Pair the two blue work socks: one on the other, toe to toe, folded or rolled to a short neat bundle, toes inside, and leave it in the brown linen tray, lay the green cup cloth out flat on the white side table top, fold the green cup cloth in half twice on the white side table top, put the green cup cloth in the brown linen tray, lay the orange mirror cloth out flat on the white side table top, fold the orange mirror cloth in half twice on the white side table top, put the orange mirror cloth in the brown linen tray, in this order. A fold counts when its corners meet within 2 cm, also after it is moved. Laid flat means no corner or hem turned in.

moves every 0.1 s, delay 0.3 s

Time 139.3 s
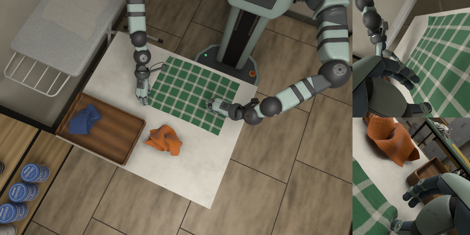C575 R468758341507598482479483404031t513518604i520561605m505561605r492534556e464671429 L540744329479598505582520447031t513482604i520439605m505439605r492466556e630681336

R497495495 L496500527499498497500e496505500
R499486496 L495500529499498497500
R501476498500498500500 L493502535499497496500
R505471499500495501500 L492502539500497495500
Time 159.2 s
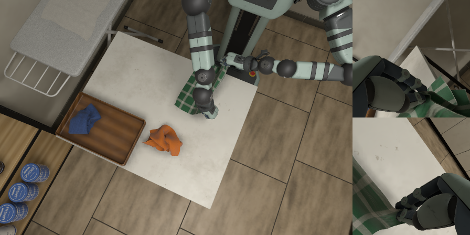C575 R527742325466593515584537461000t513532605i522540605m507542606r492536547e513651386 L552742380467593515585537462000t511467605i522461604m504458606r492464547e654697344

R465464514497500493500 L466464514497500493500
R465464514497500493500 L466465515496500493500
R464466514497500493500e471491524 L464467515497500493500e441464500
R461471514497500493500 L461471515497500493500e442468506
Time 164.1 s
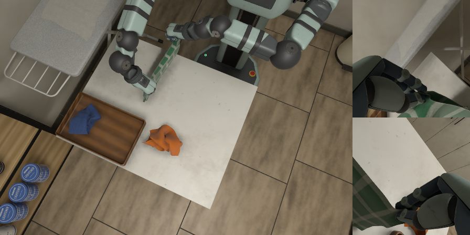C575 R475721337480598509589522460000t513532605i522540605m507542606r492536547e486645405 L500721392480598509589522460000t511467605i522461604m504458606r492464547e592675347

R534513487503499505500 L534514488503500507500e545525488
R534515487502499505500 L533516488503500507500
R534517487502500505500 L533518488504500507500
R533522489502500505500 L533522489504500507500
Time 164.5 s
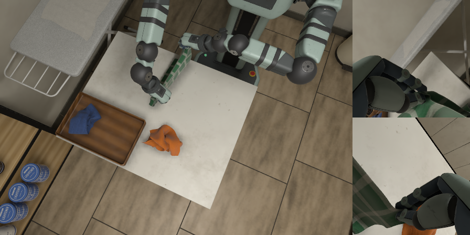C575 R487727332472595513587530461000t513532605i522540605m507542606r492536547e494646398 L513727387471595513586532461000t511467605i522461604m504458606r492464547e610686340

R532525490502500505500 L532526490503500507500
R531527491502500504500 L531527491503500507500
R531526491501500504500 L531527491503500506500e542523511
R531525493501500503500 L531526493502500506500
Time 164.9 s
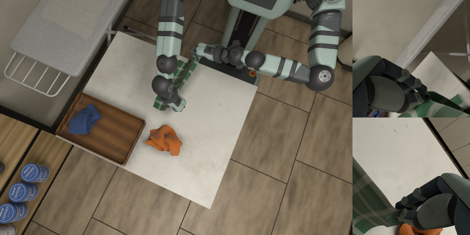C575 R500736326466593516584538462000t513532605i522540605m507542606r492536547e503651391 L525736382461591517583542463000t511467605i522461604m504458606r492464547e629696339

R531523495501499503500 L531525495502500505500
R530520497 L531522497502500505500
R530519498500500502500 L531520497502500504500
R530518498 L531520498502500504500
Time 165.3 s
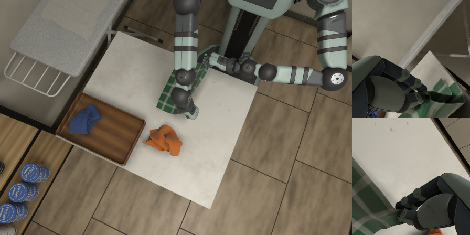C575 R513747323461590518582543463000t513532605i522540605m507542606r492536547e512658385 L538747378454586520579550465000t511467605i522461604m504458606r492464547e646703344

R531518498500500501500 L531519498502500503500
R529515498 L529516498501500502500
R526512498 L526513497e521500510
R524509498 L525511497
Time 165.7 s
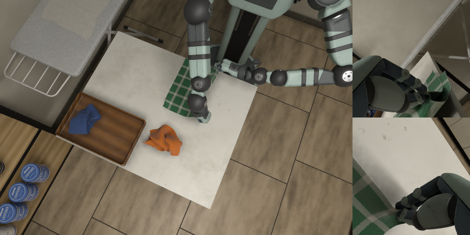C575 R526755321459590518582545463000t513532605i522540605m507542606r492536547e520665382 L551755377449583523576556466000t511467605i522461604m504458606r492464547e658705349

R524508498 L525509498500500500500
R522506498 L522506498
R518506498500500499500 L519506499
R510503499 L511504499
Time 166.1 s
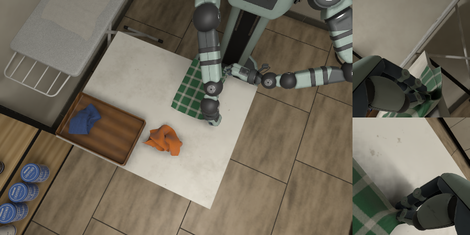C575 R537759320459589518581545463000t513532605i522540605m507542606r492536547e527670380 L562760375448582523575557466000t511467605i522461604m504458606r492464547e667704353

hold
hold
hold
hold
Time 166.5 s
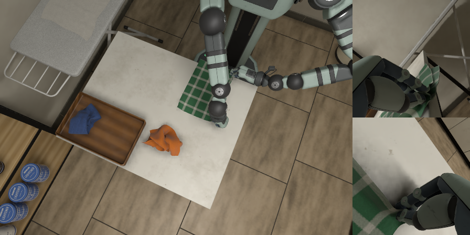C575 R542761319460590518582544463000t513532605i522540605m507542606r492536547e531673380 L567762374448582523575557466000t511467605i522461604m504458606r492464547e671702354

hold
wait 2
R498498503t502524490i495491496m497488493
R497497503t501514494i497497498m498496496r500499502
R496497503t500499498i498508500m499507498r500499504
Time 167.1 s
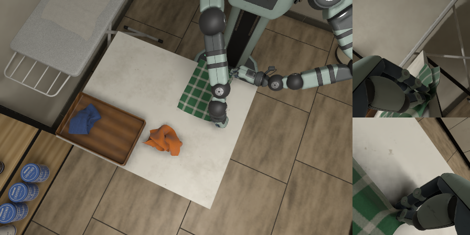C575 R542761319460590518582544463000t513532605i522540605m507542606r492536547e531673380 L567762374448582523575557466000t511467605i522461604m504458606r492464547e670702354

R496498503t500491499i498514500m500513499r500497506
R497498503t500489500i498514500m500512500r500498506
R498498503
R498498503t500496500i499504500m499503500
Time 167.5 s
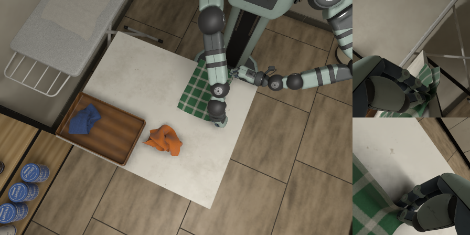C575 R541761319460590518582544463004t513531604i521547605m506549605r492535551e529672380 L567762374448582523575557466000t511467605i522461604m504458606r492464547e670702354

R498499503t500499500m499500500
R498499502
hold
hold
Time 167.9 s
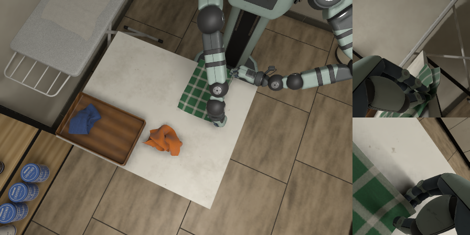C575 R540760320460590518582544463021t513523604i520556605m505556605r492533555e529671380 L567762374448582523575557466000t511467605i522461604m504458606r492464547e670702354

hold
R500499502
hold
R499499502
R498500503
hold
R499499502
hold
R501498501499500499500t500498500i500502500m500503500
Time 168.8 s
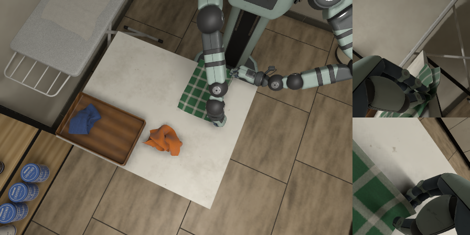C575 R540760320460590518582544463021t513523604i519556605m505556605r492533555e528671380 L567762374448582523575557466000t511467605i522461604m504458606r492464547e670702354

R506495499497500494500t500494500i500506500m500506500
R510488497495500489500t500491500i500509500m500509500
R507476499495501488500t500490500i500510500m500510500
R503467505495503488500e469475508
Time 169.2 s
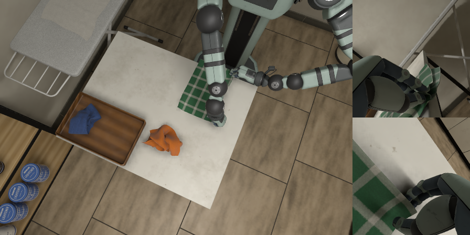C575 R541760319463591517583541462025t513521604i519558605m505558605r492533555e527670380 L567762374448582523575557466000t511467605i522461604m504458606r492464547e670702354

R496471516496508489500
R491482528498513489500
R488491534499516490500
R488495536499517491500
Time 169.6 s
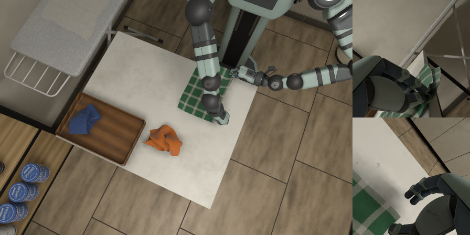C575 R543749321479597511586524455044t513511604i519568605m505568605r492533555e514660384 L567761374448582523575557466000t511467605i522461604m504458606r492464547e670702354

R488498537498517491500
R488498538498517491500
R487498538498517491500
R487498538497516492500
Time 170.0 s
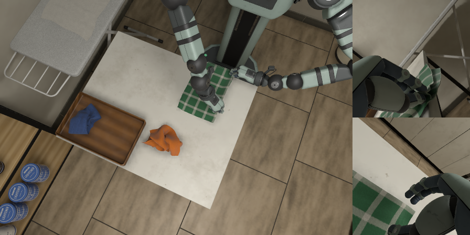C575 R539747335496599512576511435045t513511604i519568605m505568605r492533555e495653394 L567761374448582523575557466000t511467605i522461604m504458606r492464547e670702354

R488499538496516492500e464505535
R488498538496517492500e465509538
R488498539496517492500e467512541
R487498539495516492500
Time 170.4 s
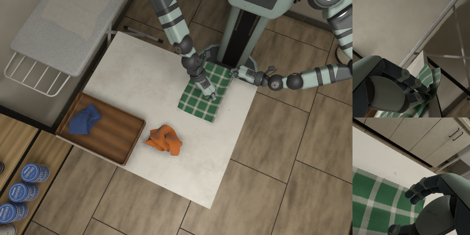C575 R534746350510599506558499419045t513511604i519568605m505568605r492533555e479653408 L567762374448582523575557466000t511467605i522461604m504458606r492464547e671702354

R488498540494516492500
R489499539494516493500
R490500537493516494500
R493502536492516494500
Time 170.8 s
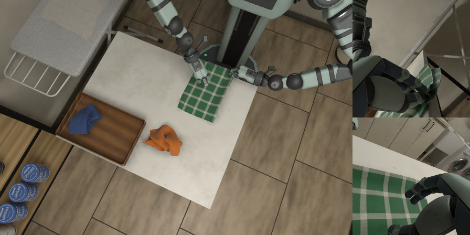C575 R529746366523597495536487408045t513511604i519568605m505568605r492533555e466659427 L567761374448582523575557466000t511467605i522461604m504458606r492464547e670702354

R498505532491515494500
R501508527490514494500
R502511522489512496500
R503512519488511497500
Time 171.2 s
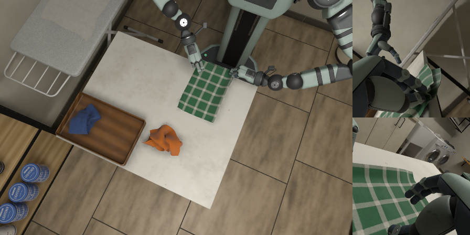C575 R526746380529593478512473404045t513511604i519568605m505568605r492533555e459672450 L567761374448582523575557466000t511467605i522461604m504458606r492464547e670702354

R506512517488511498500
R508514516487511499500
R508515515487510499500
R508515515488510500500
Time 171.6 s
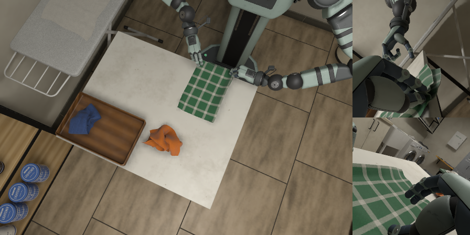C575 R528751388528586458495458409045t513511604i519568605m505568605r492533555e461691455 L567761374448582523575557466000t511467605i522461604m504458606r492464547e670702354

R509514515488510500500e526548517
R510514514488510500500e528542536
R510515515488509501500e531536544
R507512513491507501500e524524532
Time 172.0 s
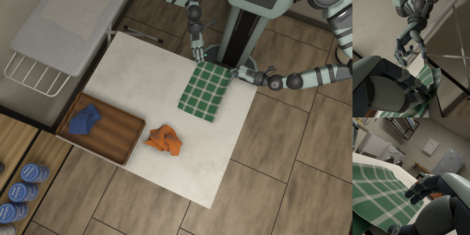C575 R531757392522577440482443420045t513511604i519568605m505568605r492533555e470713455 L567761374448582523575557466000t511467605i522461604m504458606r492464547e670702354

Re512510515
hold
hold
hold
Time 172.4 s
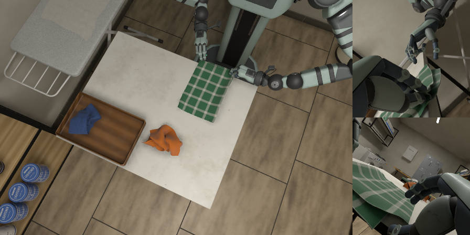C575 R534761397515569429475433430045t513511604i519568605m505568605r492533555e480723468 L567761375448582523575557466000t511467605i522461604m504458606r492464547e670702354

hold
hold
R501500501
hold
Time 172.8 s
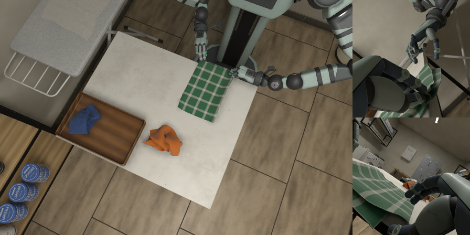C575 R534761396515569429475433430045t513511604i519568605m505568605r492533555e480723468 L567761374448582523575557466000t511467605i522461604m504458606r492464547e670702354

hold
R500500499
R498502493e500500500
R496504487e500500501
R495503485e499499502
R494499485e499498502
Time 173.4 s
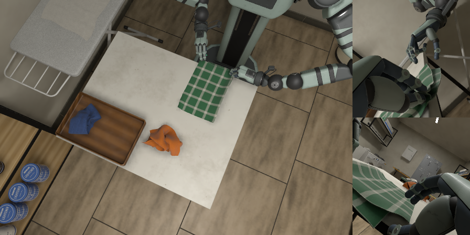C575 R534761396515569429475433430045t513511604i519568605m505568605r492533555e480723468 L567761374448582523575557466000t511467605i522461604m504458606r492464547e670702354

R496494488e498497503
R499490492e498497503
R503488494e500499502
R506489493e502502500
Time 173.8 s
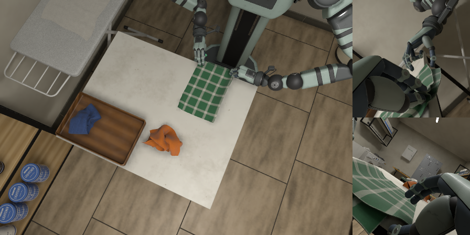C575 R531762389515569429475433430045t513511604i519568605m505568605r492533555e479723469 L567762374448582523575557466000t511467605i522461604m504458606r492464547e670702354

R509493489e505507495
R511497486e508511491
R511500487
R510501489
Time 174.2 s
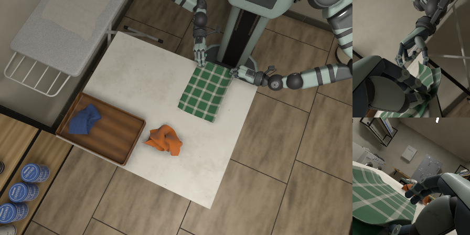C575 R532758386515569429475433430045t513511604i519568605m505568605r492533555e480724469 L567761374448582523575557466000t511467605i522461604m504458606r492464547e670702354

R507503493
R504505498
R501504500
hold
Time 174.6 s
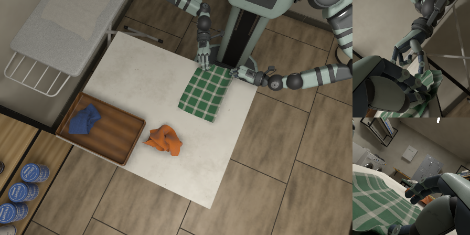C575 R537758380515569429475433430045t513511604i519568605m505568605r492533555e483728465 L567762374448582523575557466000t511467605i522461604m504458606r492464547e670702354

R500501501
Rt500497501
R500500501t499496501
R499490502
